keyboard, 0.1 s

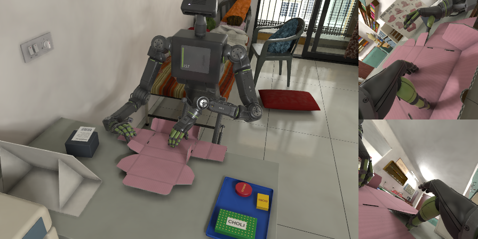R -200 855 1113, 53 39 -76, 23 -92 -31, 96, tips 15 -12 123, 21 105 124, 4 106 125, -12 107 122, -28 105 102. L 19 905 1191, -10 99 -10, 75 14 65, 96, tips 14 10 123, 21 -101 125, 4 -102 125, -12 -102 122, -28 -100 105. Base. Camera 1703, 1 55 84, 100 -3 0

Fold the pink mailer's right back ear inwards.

R> d1 r1 L> f3 i2 l3 x2 thumb 0 -1 0
